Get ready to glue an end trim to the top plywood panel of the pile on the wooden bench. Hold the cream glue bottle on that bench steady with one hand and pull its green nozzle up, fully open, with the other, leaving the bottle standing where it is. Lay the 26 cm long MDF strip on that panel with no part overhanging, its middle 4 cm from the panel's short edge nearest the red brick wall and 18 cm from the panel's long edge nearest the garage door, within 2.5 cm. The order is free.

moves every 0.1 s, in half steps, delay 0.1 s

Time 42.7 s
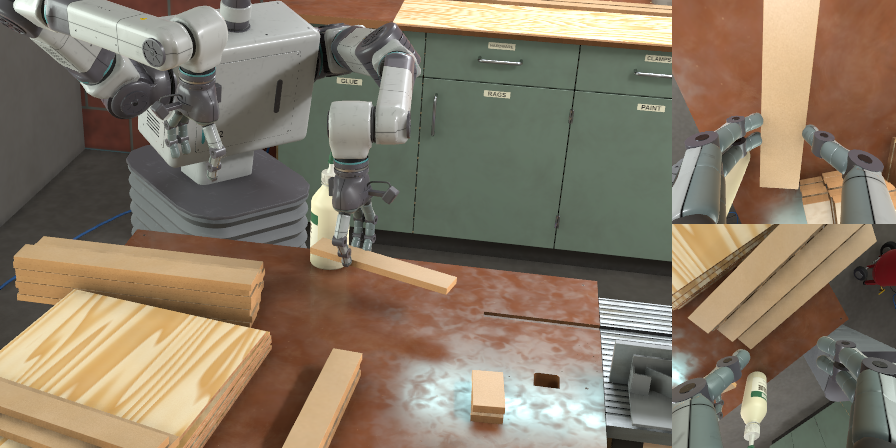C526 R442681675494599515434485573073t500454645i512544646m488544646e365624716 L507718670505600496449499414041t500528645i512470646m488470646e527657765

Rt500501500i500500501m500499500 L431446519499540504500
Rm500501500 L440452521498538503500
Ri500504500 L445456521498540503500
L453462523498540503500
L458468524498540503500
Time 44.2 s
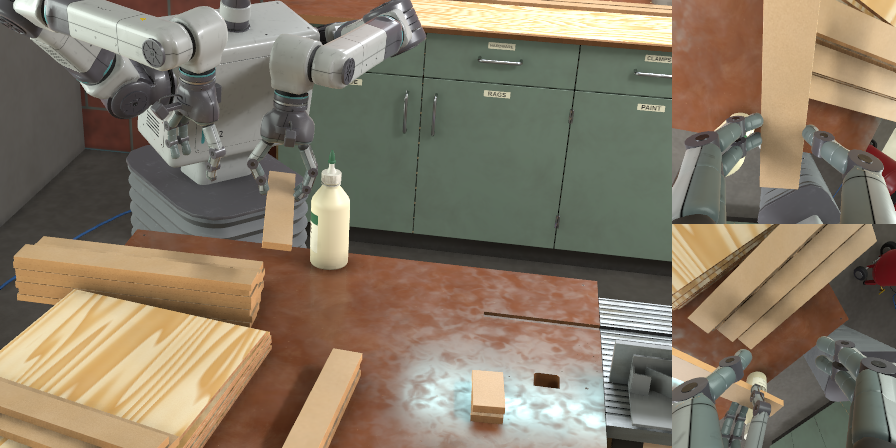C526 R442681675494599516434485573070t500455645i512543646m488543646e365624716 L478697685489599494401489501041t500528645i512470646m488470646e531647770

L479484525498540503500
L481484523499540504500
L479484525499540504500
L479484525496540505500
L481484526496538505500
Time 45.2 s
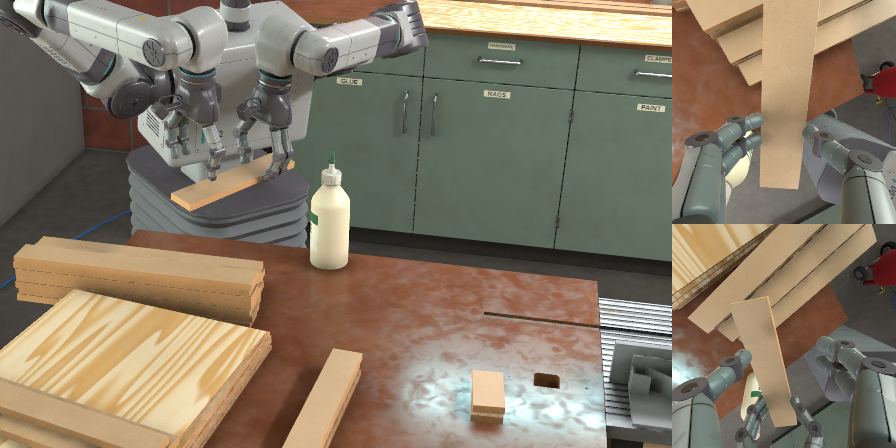C526 R442681675494599516434485573070t500455645i512543646m488543646e365624716 L467691695481598501425485565041t500528645i512470646m488470646e533648770

L493492512499514502500
L496492509500510503500
L498496506500506500500
L499496504
hold
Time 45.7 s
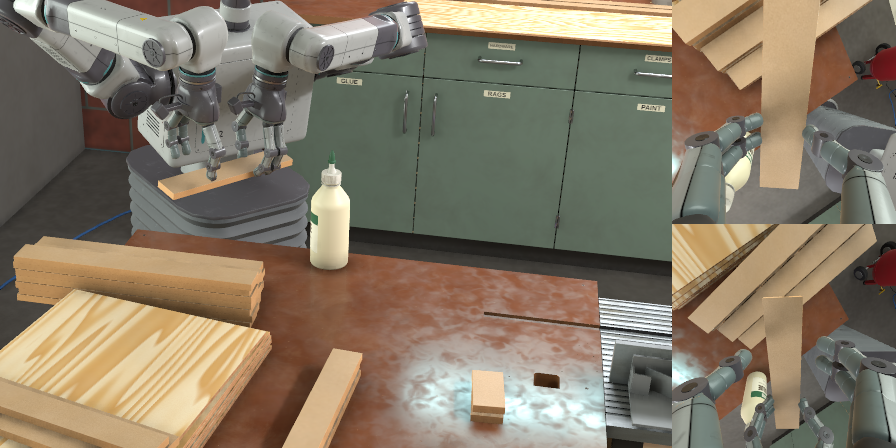C526 R442681675494599516434485573070t500455645i512543646m488543646e365624716 L465690697481598503434484573041t500528645i512470646m488470646e532649770

hold
R498518509499502502500t500503500i500497500m500497500
R498536513t500505500i500495500m500495500
R498540513499502502500t500505500i500495500
R497526510t500505500i500495500m500495500
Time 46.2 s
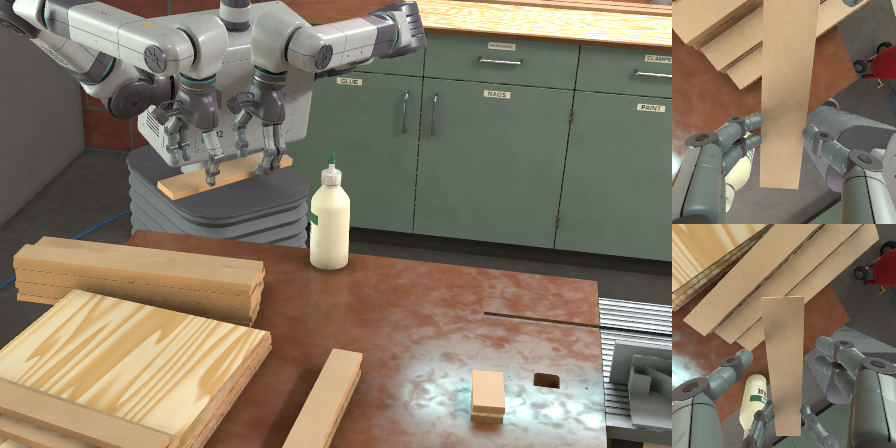C526 R442685676494599515434484574067t500457645i512542646m488541646e364625716 L465690698481598503434485574041t500528645i512470646m488470646e532648770

R498514509t500505500i500495500m500495500
Rt500505500i500495500m500495500
Rt500505500i500495500m500495500
Rt500505500i500495500m500495500 Lt500467486i500530490
Rt500505500i500495500m500495500
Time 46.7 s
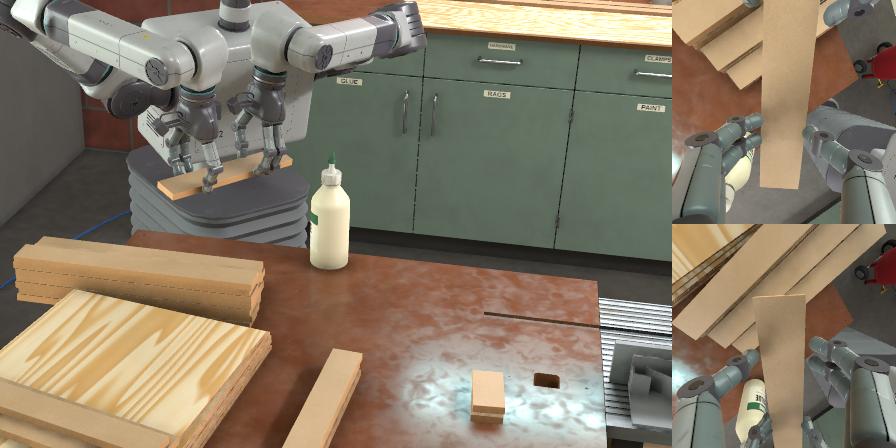C526 R441690677493599515435484574053t500464645i512535646m488534647e363626715 L465690697481598503434485573041t500528645i512470646m488470646e532648770

Rt500505500i500495500m500495500
Rt500499500i500495500m500495500
Rt500499500i500499500m500499500
Rt500513497i500491498m500491498
Rt500528491i500482495m500482495
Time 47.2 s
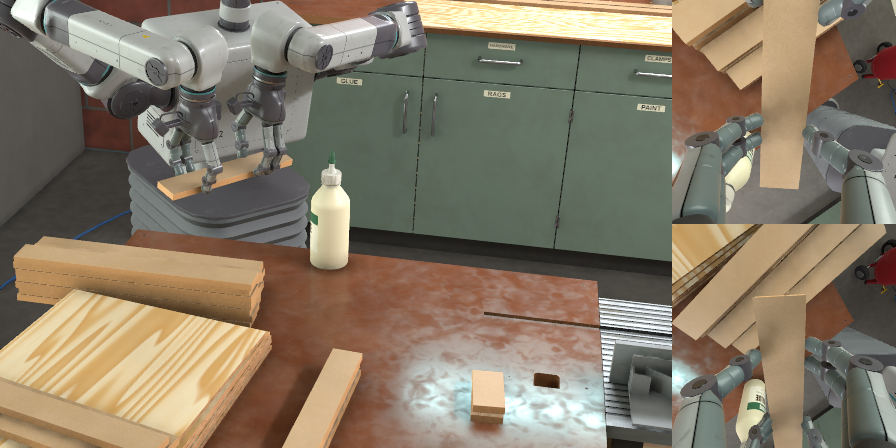C526 R441690677493599515435484574046t500466645i512530647m488529647e363626715 L465690697481598503434485574041t500528645i512470647m488470646e532648770

Rt500537484i500474491m500474491
Rt500535485m500474491
Ri500472491m500472491 Lt500474490i500523493m500522494
Lt500491498i500508499m500508499
R500496503497500500500 Lt500501500i500499500m500499500
Lt500501500
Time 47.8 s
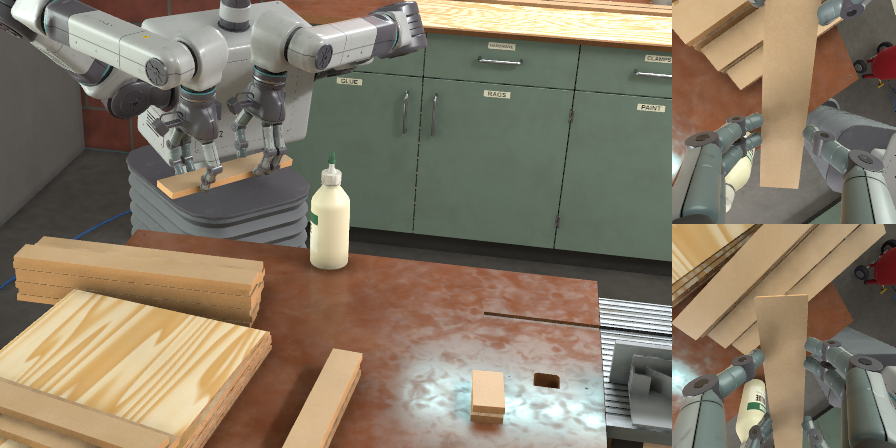C526 R442690677493599515435484574041t500470645i512529646m488529646e363626715 L465690697481598503434485574044t500530645i512470647m488469646e532648770

Lt500501500i500498500m500498500
R501496506500500500500 Lt500501500i500498500m500498500
L502492504t500506500i500495500m500494500
R500496503 L508468503t500513500i500489500m500489500
R497496498500502500500 L515442506t500514500i500488500m500488500
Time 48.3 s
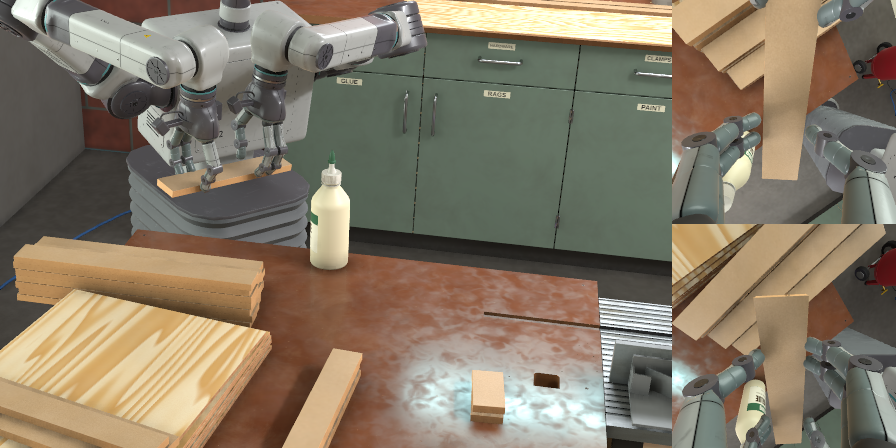C526 R442690677493599514435485574041t500471645i512529646m488529647e363626716 L465689697481598503434485573051t500534645i512466647m488465646e532648770

R479500482498512499500 L535430523
R457508464497522498500 L555436543
R441512445496532495500 L562452551
R436516435495536496500 L558464550e553486539
R437518434495540496500 L548474543e542488534
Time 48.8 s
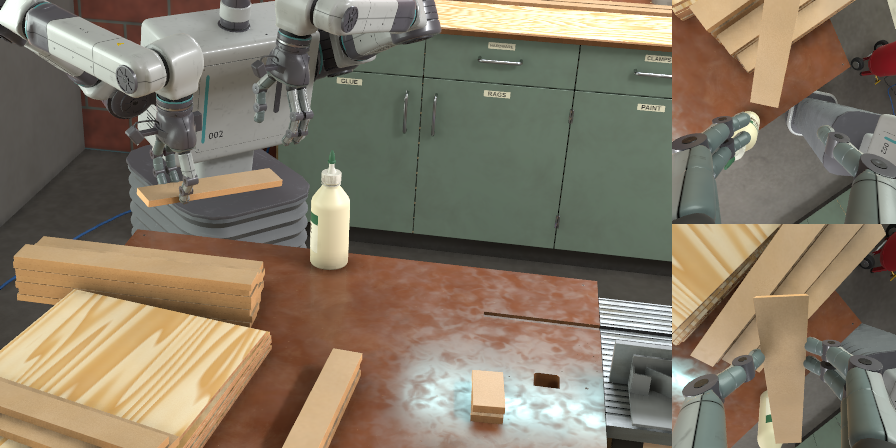C526 R432692667498599513449488585041t500471645i512529646m488529647e358628716 L477675705481598503434485574074t500546645i512455647m488455646e539643776

R445518437494540495500 L537478534
R451518439494540495500 L527482527
R459520445492540497500e490522490 L520488520
R468522449494540498500 L513494512
R474522451495538496500
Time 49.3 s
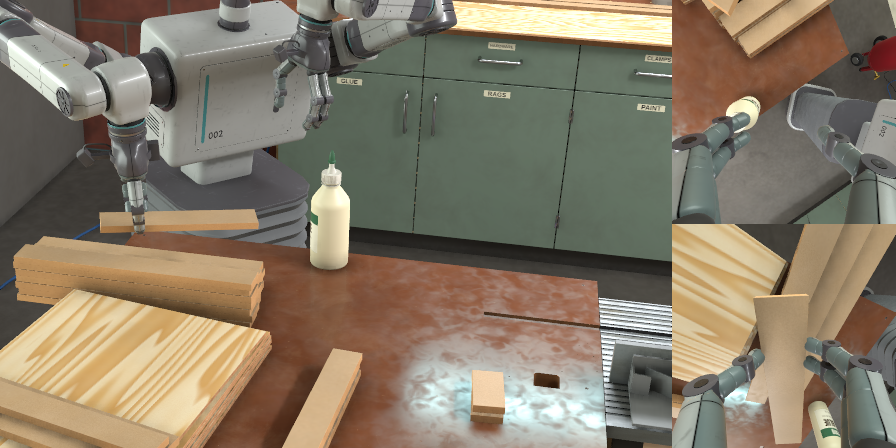C526 R419698651504600508482493598041t500471645i512529646m488529647e352634715 L484671712481598503434485574074t500546645i512455647m488455646e548640784

R481522451494540495500
R483524455494540495500 L499496504
R486524458494540495500
R488524459494538495500
R490532463495534496500
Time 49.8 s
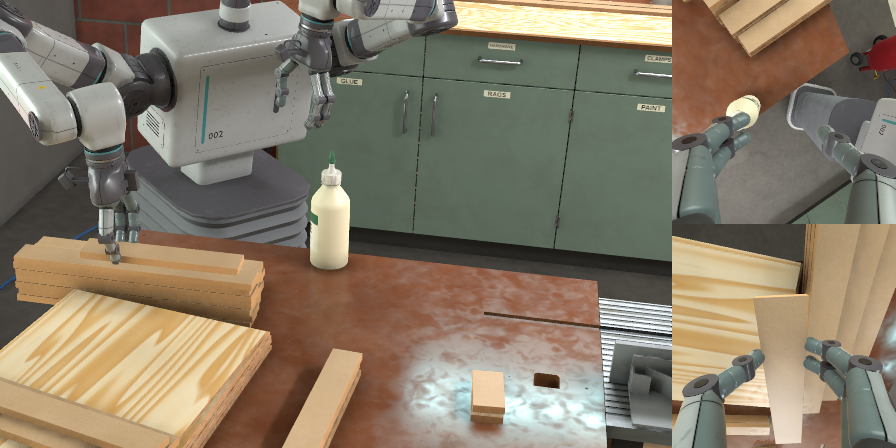C526 R415706638510600501517498598041t500471645i512529646m488529647e351637713 L485671712481598503434485574074t500546645i512455647m488455646e548640784

R492542470495528496500
R496548482497518498500
R496546492496510499500
R497538500 L499498504
R500524503498502499500
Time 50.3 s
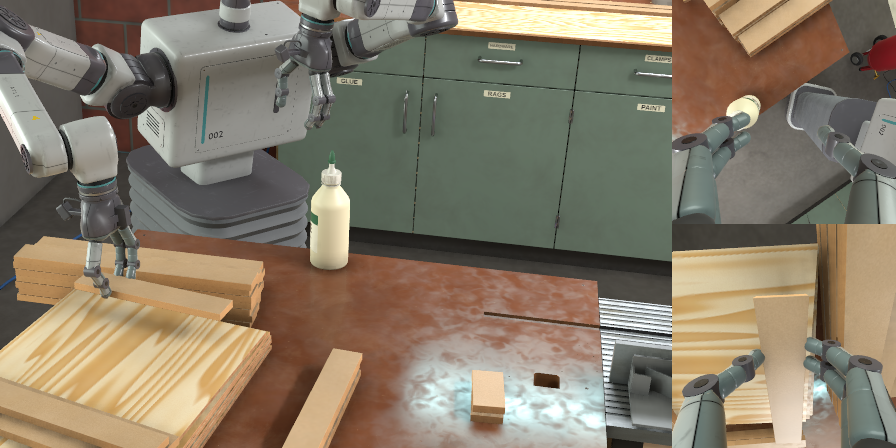C526 R413718631511599496535500594041t500471645i512529646m488529647e353640710 L485671712481598503434485574074t500546645i512455647m488455646e548640784

R501510506t500534486m500471489
R500502503
hold
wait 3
R501494506
R501492506
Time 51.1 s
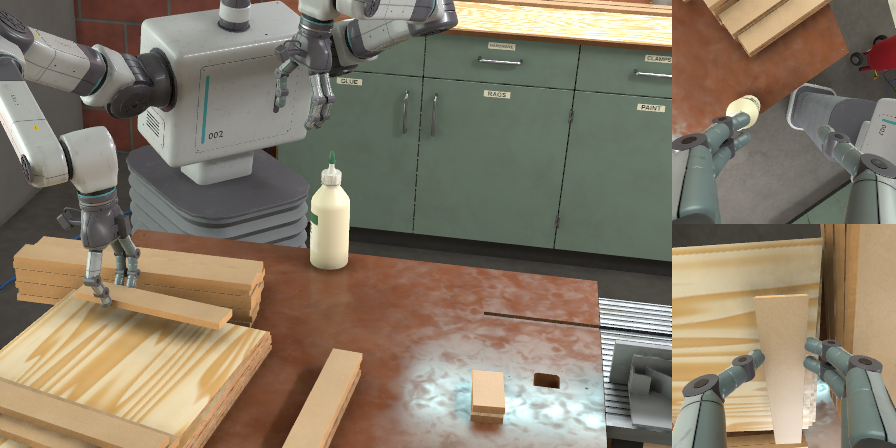C526 R413721631511599496536500593041t500471645i512529646m488529647e352641709 L485671712481598503434485574074t500546645i512455647m488455646e548641784

hold
hold
hold
R500510503500498500500
R500524503
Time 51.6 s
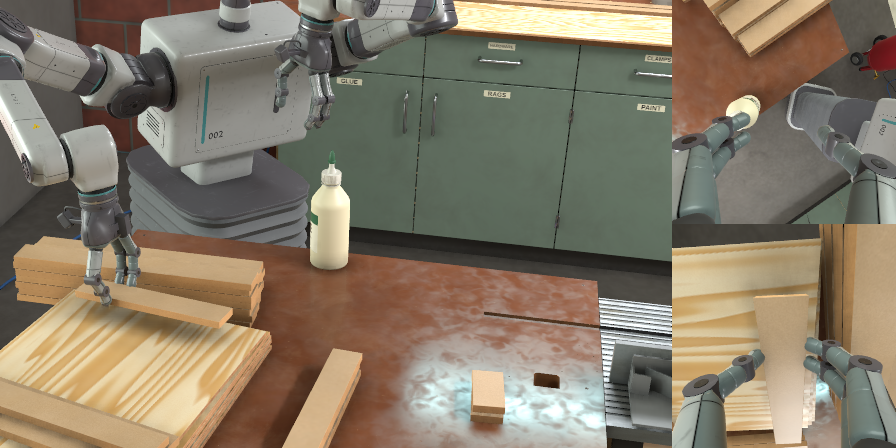C526 R413720631511599496535500594041t500471645i512529646m488529647e352641710 L485671712481598503434485574074t500546645i512455647m488455646e548641784

R500526503
R500518503499500502500
R502512504
R501508506
hold
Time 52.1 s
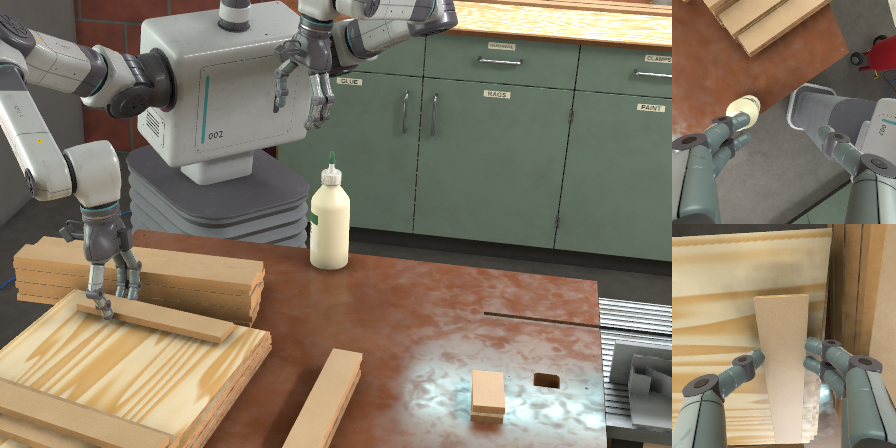C526 R413727631510599496535500594041t500471645i512529646m488529647e353643708 L485671712481598503434485574074t500546645i512455647m488455646e548641784

hold
hold
Rt500518495i500485497m500485496
R500494503t500500501i500499500m500499500
Rt500499500i500501500m500501500
R500494503t500499500i500502500m500502500
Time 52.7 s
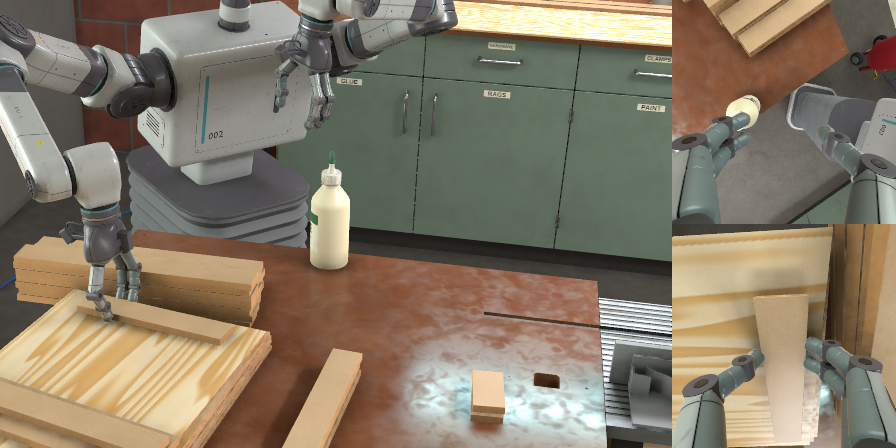C526 R413727631510599496535500594043t500469645i512529646m488529647e353643708 L485671712481598503434485574074t500546645i512455647m488455646e548641784

Rt500499499i500502500m500502500
R500490503t500498500i500502500m500502500
R500470503t500494500i500505500m500505500
R499446504500498500500t500496500
R498424506t500497500
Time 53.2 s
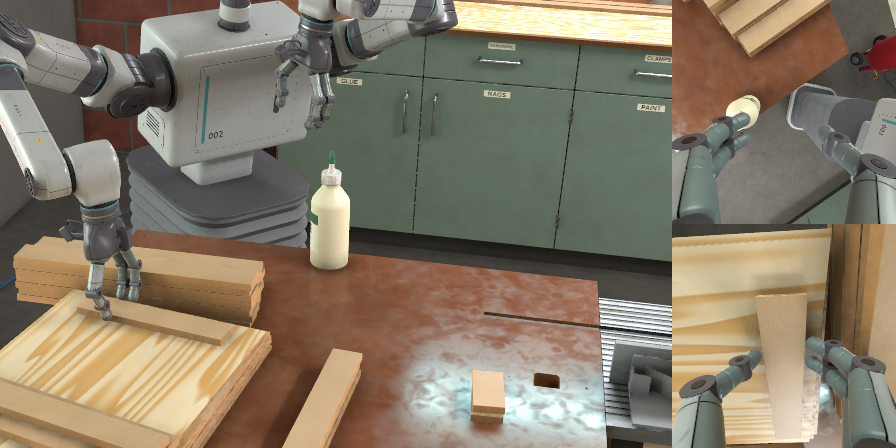C526 R413725631510599496535500594049t500466645i512533647m488533647e353642708 L485671712481598503434485574074t500546645i512455647m488455646e548641784

R497416510
R495422514
R493434517
R490448517
R491456516
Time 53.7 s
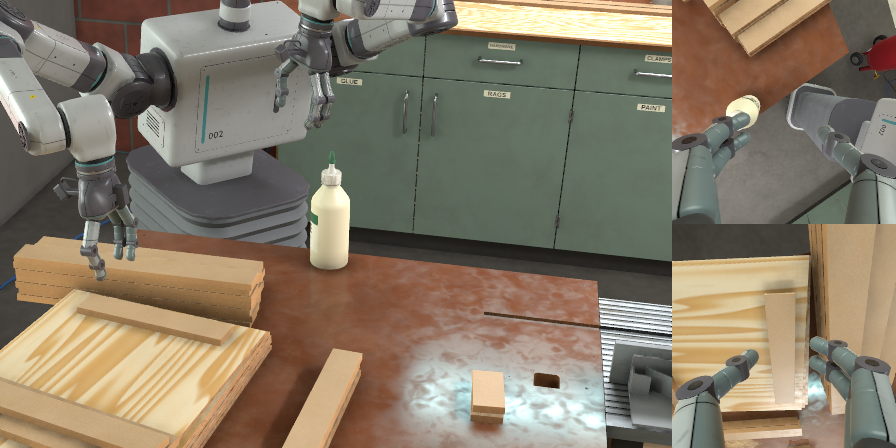C526 R412707633511599496534500594056t500463645i512536647m488536647e352637713 L485671712481598503434485574074t500546645i512455647m488455646e548641784

R492468514
R496476509
R497486508e501504496
R499492504
hold
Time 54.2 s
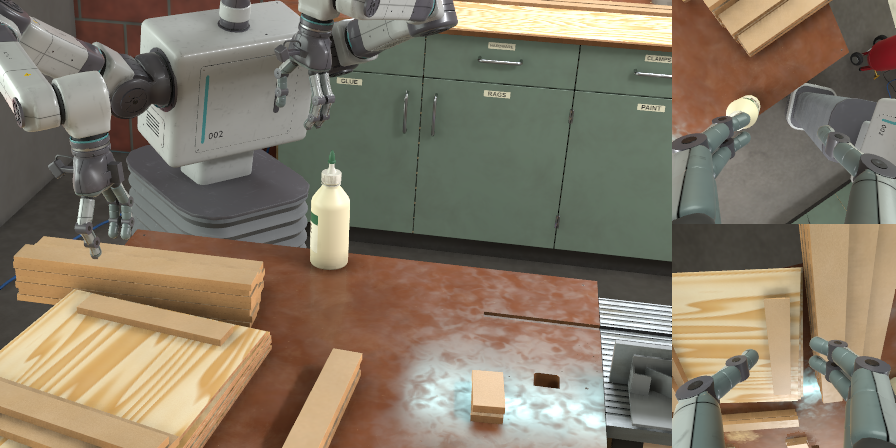C526 R410700635510599496534500594056t500463645i512536647m488536647e350636716 L485671712481598503434485574074t500546645i512455647m488455646e548641784

hold
hold
hold
hold
hold
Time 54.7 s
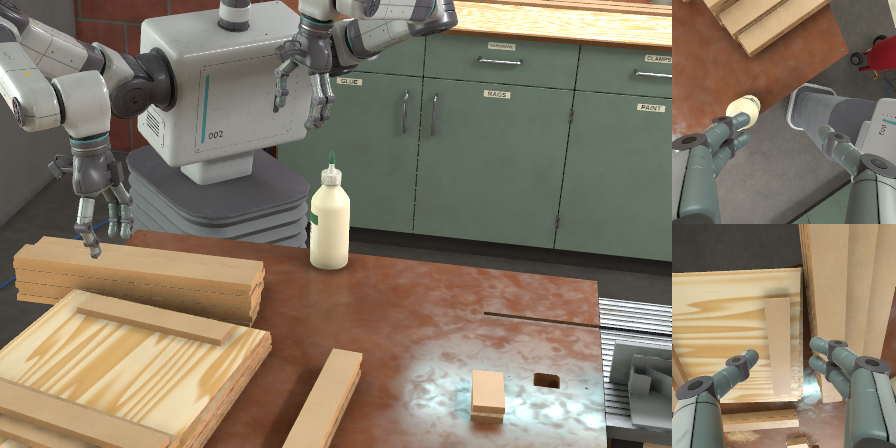C526 R410700635510599496534500594056t500463645i512536647m488536647e350636715 L485671712481598503434485574074t500546645i512455647m488455646e548641784

hold
hold
hold
hold
hold
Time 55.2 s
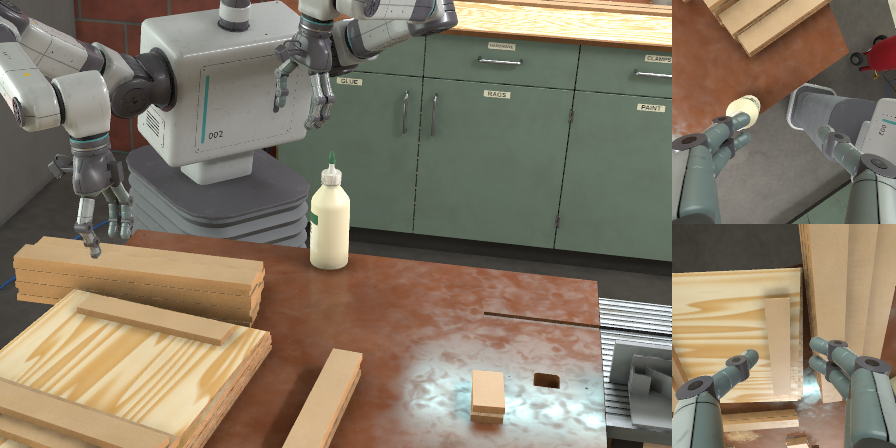C526 R410700635510599496534500594056t500463645i512536647m488536647e350636715 L485671712481598503434485574074t500546645i512455647m488455646e548641784

done
